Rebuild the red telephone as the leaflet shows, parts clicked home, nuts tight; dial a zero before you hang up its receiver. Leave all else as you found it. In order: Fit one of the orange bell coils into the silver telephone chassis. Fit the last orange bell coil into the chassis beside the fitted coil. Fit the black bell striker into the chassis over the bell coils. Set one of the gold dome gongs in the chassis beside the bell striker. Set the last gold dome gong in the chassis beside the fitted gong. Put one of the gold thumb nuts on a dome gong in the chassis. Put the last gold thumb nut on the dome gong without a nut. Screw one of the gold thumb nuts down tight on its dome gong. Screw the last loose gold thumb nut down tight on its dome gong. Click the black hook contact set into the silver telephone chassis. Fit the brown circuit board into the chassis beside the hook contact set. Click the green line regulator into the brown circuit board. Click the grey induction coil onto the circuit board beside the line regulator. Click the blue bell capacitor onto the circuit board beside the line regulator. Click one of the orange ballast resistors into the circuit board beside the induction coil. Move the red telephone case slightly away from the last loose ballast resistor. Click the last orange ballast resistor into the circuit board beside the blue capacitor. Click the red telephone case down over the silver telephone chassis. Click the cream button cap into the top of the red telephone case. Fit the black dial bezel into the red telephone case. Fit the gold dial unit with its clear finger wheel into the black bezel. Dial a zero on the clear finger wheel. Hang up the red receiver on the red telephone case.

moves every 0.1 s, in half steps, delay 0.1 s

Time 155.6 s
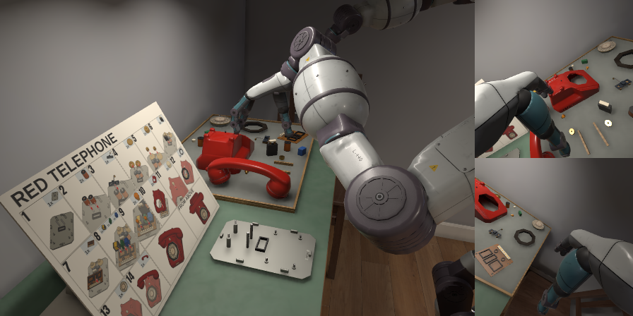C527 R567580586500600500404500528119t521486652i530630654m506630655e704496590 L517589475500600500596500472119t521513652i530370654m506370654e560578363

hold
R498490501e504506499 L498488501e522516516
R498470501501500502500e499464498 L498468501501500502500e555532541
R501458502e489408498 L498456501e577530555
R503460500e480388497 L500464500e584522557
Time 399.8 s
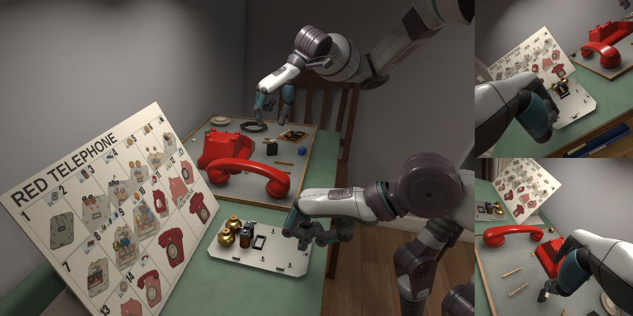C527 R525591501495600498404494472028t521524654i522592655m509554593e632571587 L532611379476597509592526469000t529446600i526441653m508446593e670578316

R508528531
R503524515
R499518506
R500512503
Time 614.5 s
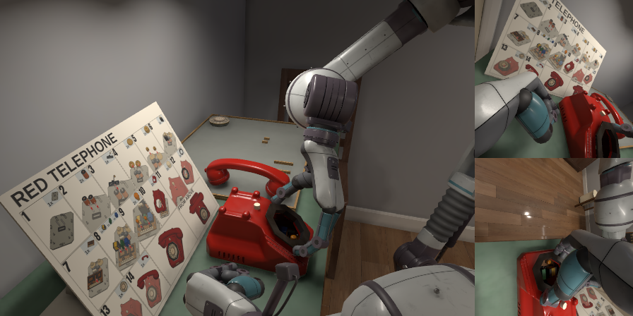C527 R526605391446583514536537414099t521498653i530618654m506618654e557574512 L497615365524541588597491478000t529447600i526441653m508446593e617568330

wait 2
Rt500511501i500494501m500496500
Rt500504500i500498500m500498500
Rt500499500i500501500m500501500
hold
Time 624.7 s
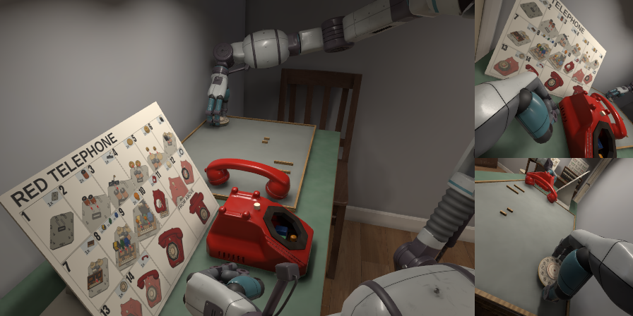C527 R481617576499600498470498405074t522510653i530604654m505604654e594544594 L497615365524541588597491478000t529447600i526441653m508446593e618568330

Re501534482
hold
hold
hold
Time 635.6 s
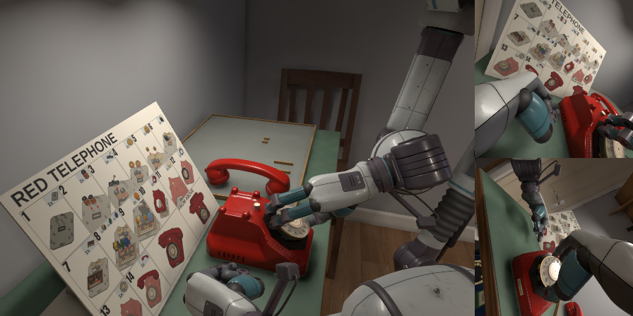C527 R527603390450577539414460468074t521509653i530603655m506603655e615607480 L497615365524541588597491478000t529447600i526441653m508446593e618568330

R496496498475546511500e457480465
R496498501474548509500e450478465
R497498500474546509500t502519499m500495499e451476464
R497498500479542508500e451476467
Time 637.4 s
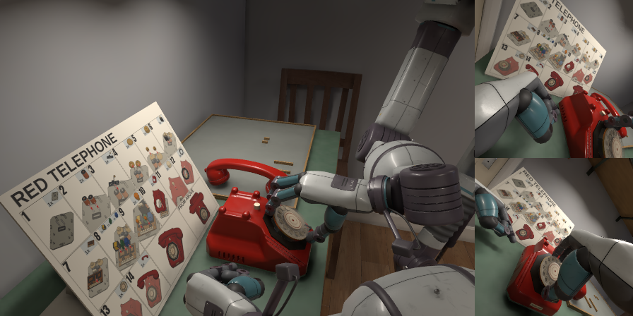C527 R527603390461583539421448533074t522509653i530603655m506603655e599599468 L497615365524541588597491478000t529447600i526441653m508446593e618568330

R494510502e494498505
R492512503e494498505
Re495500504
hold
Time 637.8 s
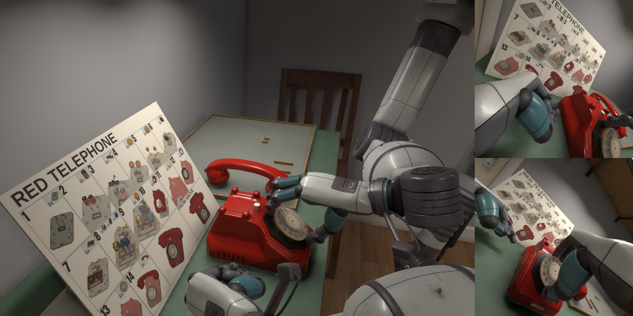C527 R526603390459583539422446532074t522509653i529604654m506603654e598599469 L498614365523541588597491478000t529447600i526441653m508446593e618568330

hold
hold
R497504502
R500498503e511502495
R498496501500500497500e506502498
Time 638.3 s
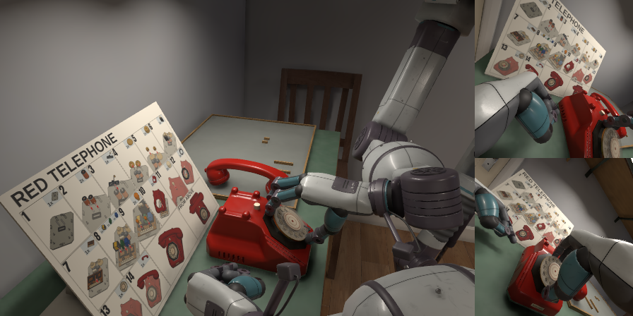C527 R526603390459583539422446532074t522509653i530604654m506603654e598599469 L498615365524541588597491478000t529447600i526441653m508446593e618568330

R498498501500498500500e496498505
R498502501e493498508
R496504501
R494508502
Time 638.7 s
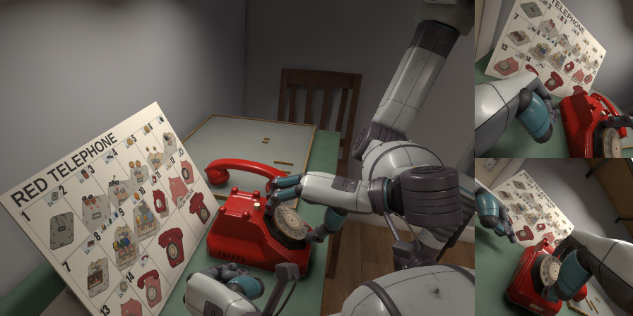C527 R526603390459583538422446531074t522509653i530604654m506603654e598599470 L497614365524541588597491478000t529447600i526441653m508446593e617568330

R492512503
hold
hold
hold
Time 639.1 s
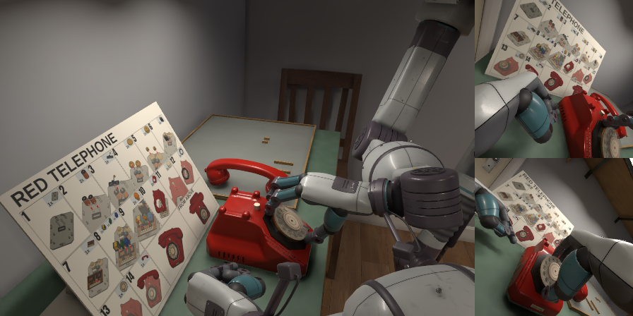C527 R526604390458582538422445531074t522509653i529604654m506603654e598599470 L498614365523541588597491478000t529447600i526441653m508446593e618568330

hold
R497504502
R500498500
R500498500500500497500
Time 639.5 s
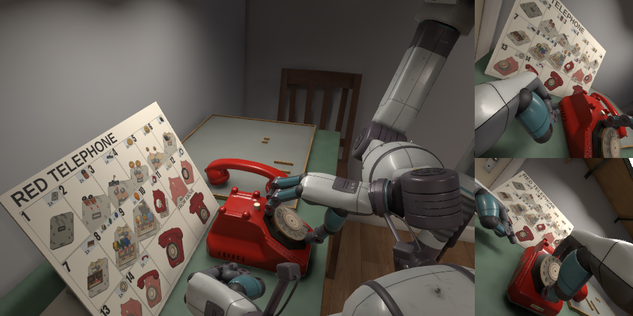C527 R526603390458582539422446531074t522509653i530604654m506603654e598599470 L498615365524541588597491478000t529447600i526441653m508446593e617568330

R500500500502498499500
R498502501
R497506502
R494510502
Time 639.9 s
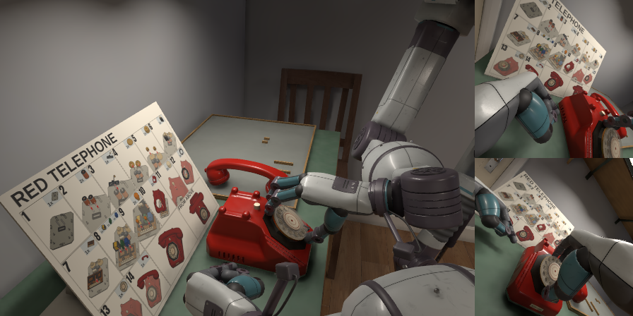C527 R526603390458582539422445530074t522509653i530604654m506603654e598599470 L497614365524541588597491478000t529447600i526441653m508446593e617568330

R492512503
hold
hold
hold
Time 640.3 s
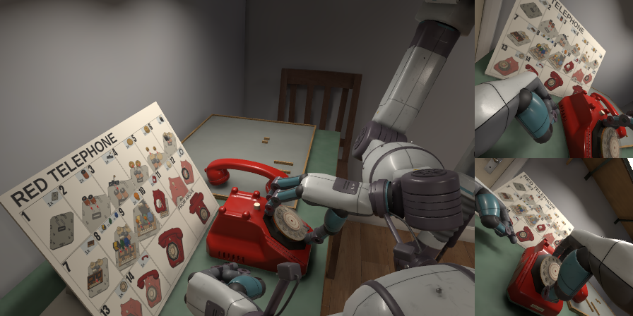C527 R526604390457581539423444530074t522509653i529604654m506603654e598599470 L498614365523541588597491478000t529447600i526441653m508446593e618568330

R497504502
R500498500
R500498500500498497500
Rt500519499
R498502501
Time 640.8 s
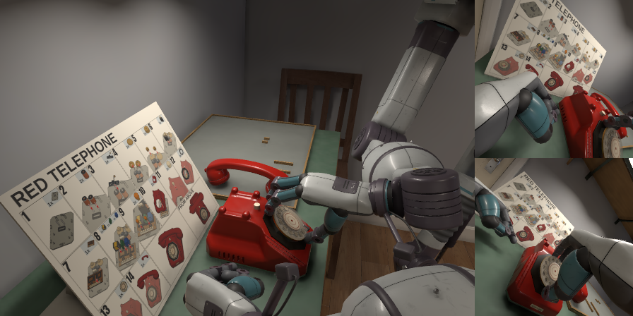C527 R526603390457582539422445529074t522509653i530604654m506603654e598599470 L497615365524541588597491478000t529447600i526441653m508446593e617568330

R497506502e514506499
R494510502
R494512502
R492512503
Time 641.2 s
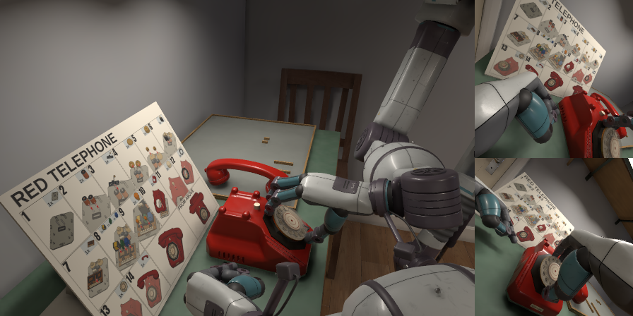C527 R526604390456581539422444529074t521509653i529604654m506603654e599600470 L498614365523541588597491478000t529447600i526441653m508446593e618568330

hold
hold
hold
R497506502
R497504500t501514500i500492500m501496500
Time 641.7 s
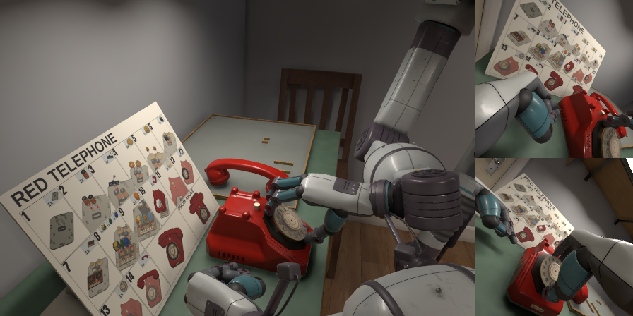C527 R526604390456581539423444529074t521509653i529604654m506603654e599600470 L498614365523541588597491478000t529447600i526441653m508446593e618568330

R497504500t500505500i500497500m500499500
Rt500499500i500501500m500501500
R498504501
Ri500501500m500501500
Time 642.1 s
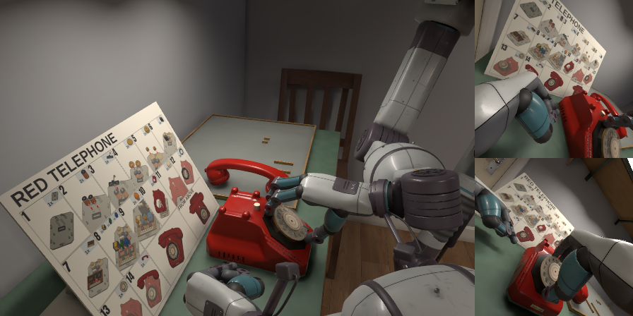C527 R526604390457581539422445529077t521507653i529604654m506604655e599600470 L498614365524541588597491478000t529447600i526441653m508446593e617568330

Rt500499500i500502500m500502500
Ri500503500
Rt500496500i500507500m500504500
hold
Rt500498500m500503500
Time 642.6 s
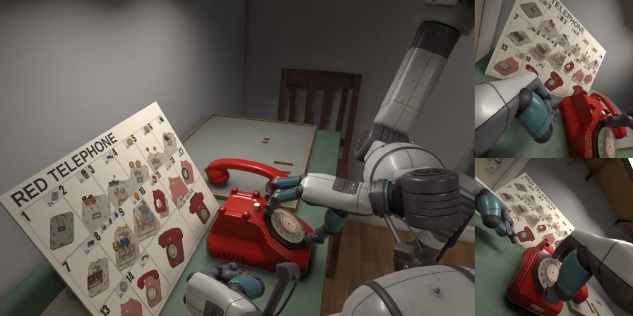C527 R526604390457582539422445529083t521504653i529608654m506607654e600600470 L497615365524541588597491478000t529447600i526441653m508446593e617568330

R502500499t500501500i501501500m500502500
R506494498m500502500e493496500
R510486497e484494502
R510482497e492496499
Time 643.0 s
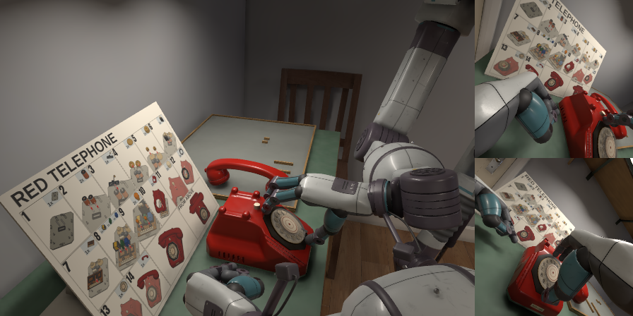C527 R526603390457582539422445529086t521504653i530610654m506610654e598599470 L497614365524541588597491478000t529447600i526441653m508446593e617568330

R509484496t501501500e502500493
R506490498e505500494
hold
R500500500t500501500
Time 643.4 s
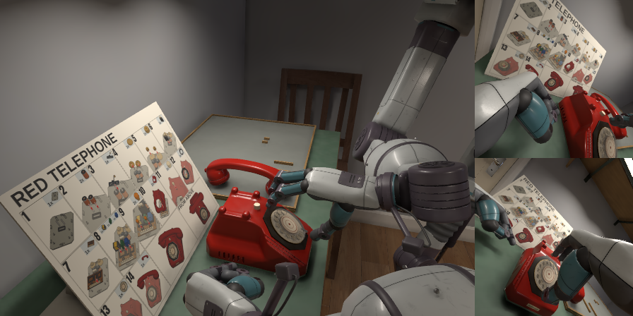C527 R528600389457582539421445529085t521505653i530610654m506610654e598599469 L497615365524541588597491478000t529447600i526441653m508446593e617568330

hold
Rt500501500
Rt520512502i501511499m500505501
Rt553537494i503529493m500522500
Rt568568475i505549479m500547495
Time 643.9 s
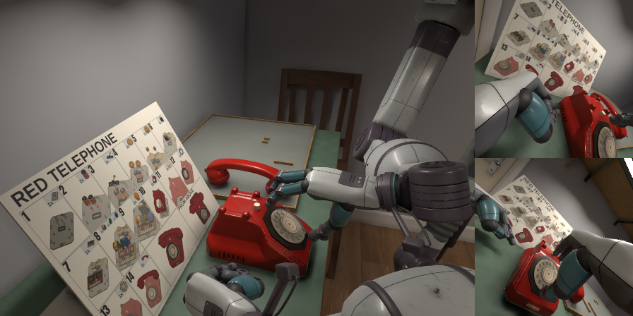C527 R528600389457582539422445529083t544517655i531623653m505617656e598599469 L497615365524541588597491478000t529447600i526441653m508446593e617568330

Rt549588452i506550471m501565477
Rt498591443i505532478m501554472
Rt480560459i502512491
Rt484524485i501507493m500507494
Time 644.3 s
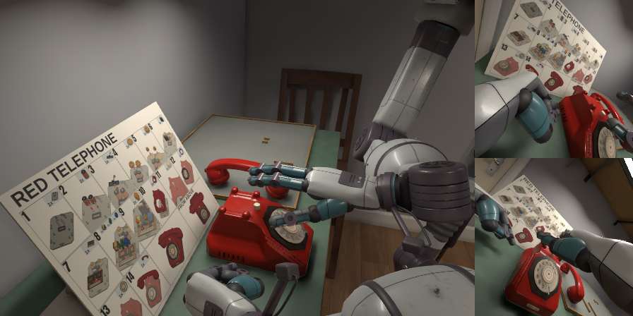C527 R528600389457582539422445529036t583621595i537671626m506685630e598599469 L497615365524541588597491478000t529447600i526441653m508446593e617568330

Rt498498503i496493507m500490508
Rt497482513i489457528m499443527
Rt485467516i489415534m500389504
Rt469453509i494401519m502386458
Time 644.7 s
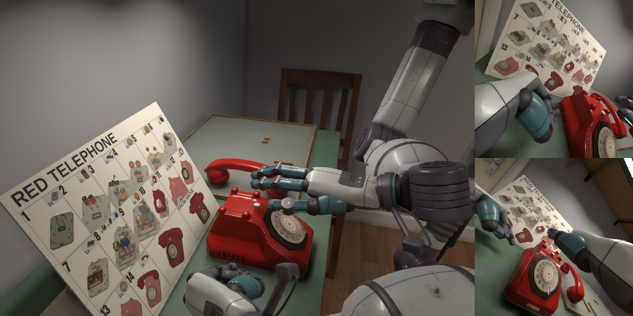C527 R528600389457582539421445529000t573609606i527632652m505626655e598599469 L497615365524541588597491478000t529447600i526441653m508446593e617568330

Rt459449495i499434503m503429444
Rt470462492i500470496m502478462
Rt484480493
Rt490495494i500498499m500499493
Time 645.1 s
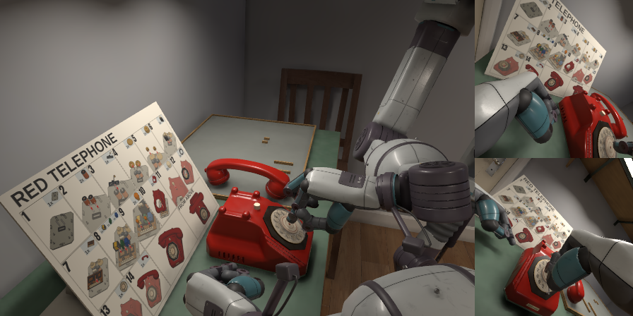C527 R528600389457582539422445529000t537556606i525565655m508554599e598599469 L497615365524541588597491478000t529447600i526441653m508446593e617568330

Rt495499496m500500494
R503494500499494498500t498499498i501496499
R506486501498486497500t498500498
R510486503494470492500t499501498e530522538
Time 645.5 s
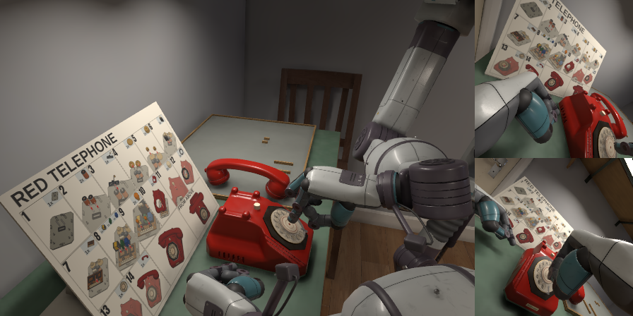C527 R529599389457583536419447526000t532553603i526561654m508555594e598600471 L497615365524541588597491478000t529447600i526441653m508446593e617568330

R509490506491454484500t499501497i500499500e537528564
R510496507490442480500t499501498e509520593
R508494507490436480500e472502610
R508502507493434478500t499501499e463494612
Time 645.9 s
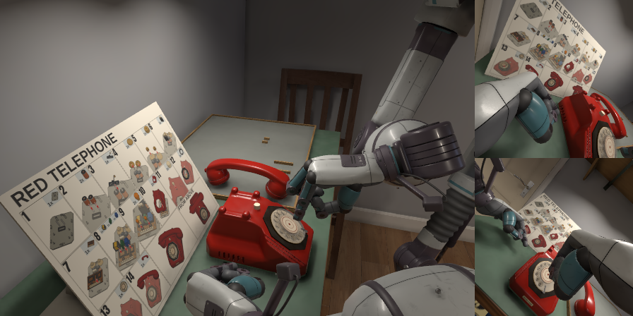C527 R531598389458590514409459494000t531554600i526560654m508555593e600603488 L498614365523541588597491478000t529447600i526441653m508446593e617568330

R506502505495434476500t499501499e471492598
R508502504498434474500i500499500e478490585
R510500503501434474500e465480578
R507500502502436476500i500499500e446466572
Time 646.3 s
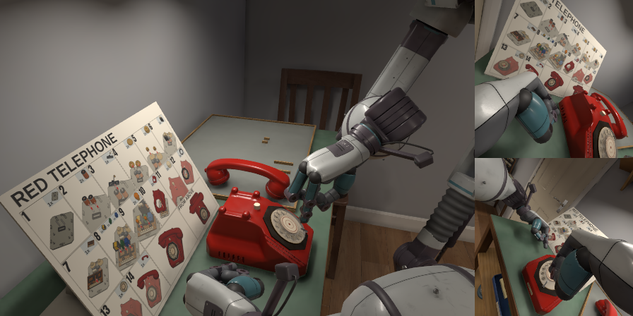C527 R533598389473596497417475451000t530555600i526560654m508555593e593600506 L497614365523541588597491478000t529447600i526441653m508446593e617568330

R504506502505436476500
R500508500508434477500
R498508501511436477500
R497506502510444480500
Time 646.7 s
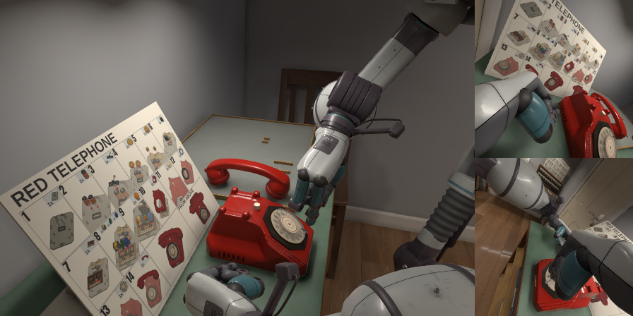C527 R534600389490599495446491417000t530555600i526559654m508555593e578591517 L497615365524541588597491478000t529447600i526441653m508446593e617568330

R496506501510456483500
R496510501506472488500
R496512501502484493500
R497512502502492496500
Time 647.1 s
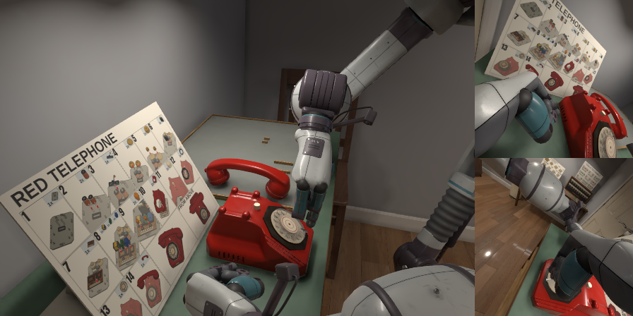C527 R534602389499600499466499406000t530555600i526559654m508555593e571585518 L497615365524541588597491478000t529447600i526441653m508446593e617568330

R494508502
R496506501500500500500
hold
hold
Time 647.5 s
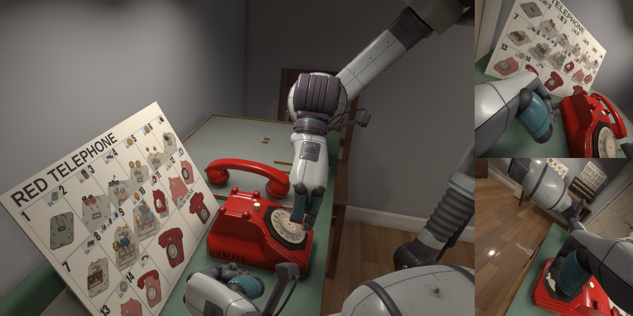C527 R533603389499600500467499405000t530555600i526559654m508555593e571585518 L497615365524541588597491478000t529447600i526441653m508446593e617568330

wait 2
R496506501500498500500
R490512500
R488516501502498499500
R490516500
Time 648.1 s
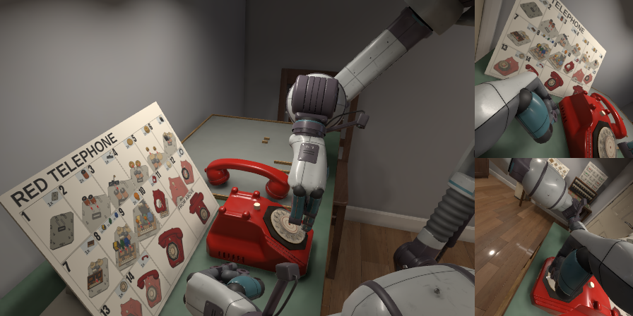C527 R532605389499600500468500405000t530555600i526559654m508555593e570584519 L497615365524541588597491478000t529447600i526441653m508446593e617568330

R493512500
R496508501
R496504498
R495502496
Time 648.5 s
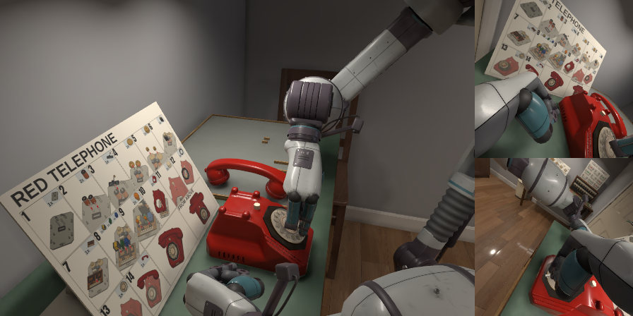C527 R531607389500600500469500405000t530555600i526559653m508555593e570584518 L497615365524541588597491478000t529447600i526441653m508446593e617568330

R493502490
R491500487i500501500
R485496483
R481494484i500501500
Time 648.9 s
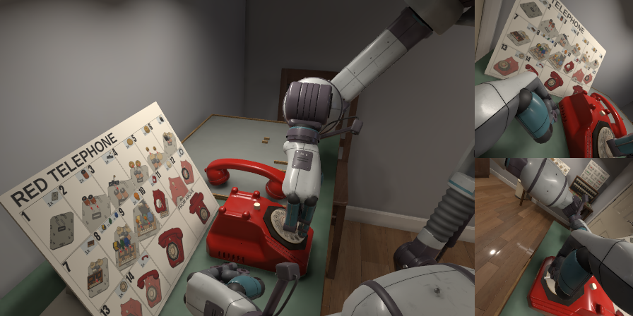C527 R530607387500600500469500405000t530555600i526557652m508555593e569584515 L498615365524541588597491478000t529447600i526441653m508446593e617568330

R479492485
R477492489i499502501
R475488493
R476488498
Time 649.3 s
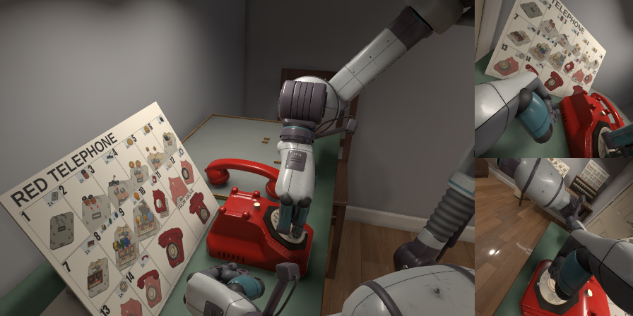C527 R525605384500600500469500405000t530555600i526557652m508555593e566582512 L498615365524541588597491478000t529447600i526441653m508446593e617568330

R478488504
R479488508
R478488514
R482488516i500502501
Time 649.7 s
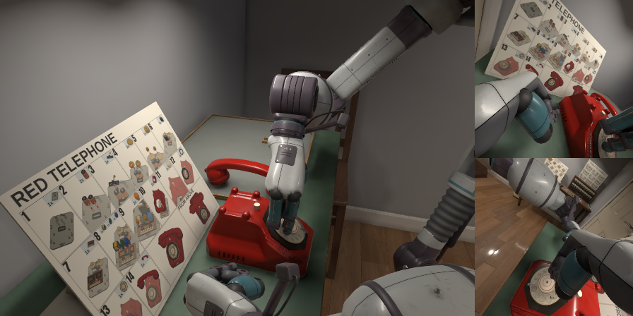C527 R521602385500600500469500405000t530555600i526558653m508555593e564580512 L497615365524541588597491478000t529447600i526441653m508446593e617568330

R485490521
R489492523i499503501
R493494525i499504501
R495496526
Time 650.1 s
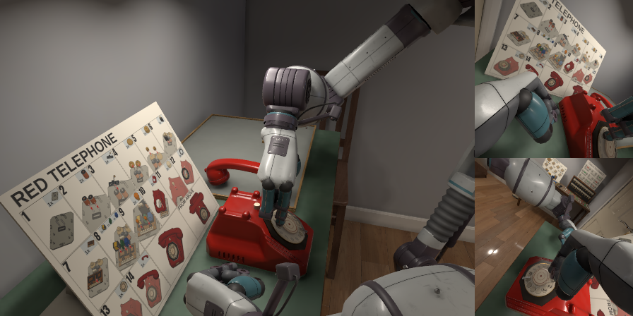C527 R518599389500600500469500405000t530555600i526559654m508555593e564579516 L498615365524541588597491478000t529447600i526441653m508446593e618568330

R499500528
R505502526
R509506526500500500500
R512510523
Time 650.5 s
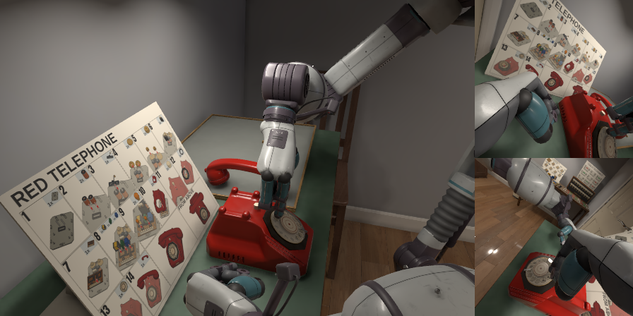C527 R519599394499600500469500405000t530554600i526561654m508555593e565579521 L498615365524541588597491478000t529447600i526441653m508446593e617568330

R517514520
R520516517
R521518512
R522520506
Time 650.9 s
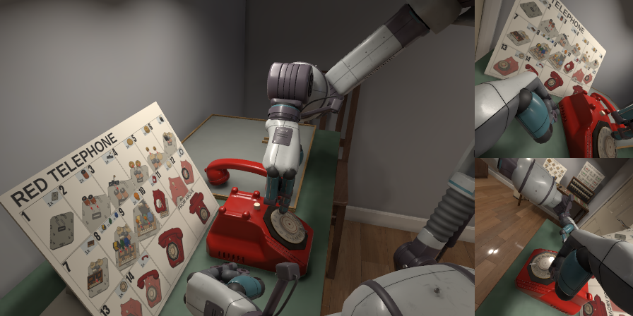C527 R523600399499600500469499405000t530554600i526560654m508555593e568580525 L498615365524541588597491478000t529447600i526441653m508446593e617568330

R523520501
R520520497
R520520493i499504501
R521520487
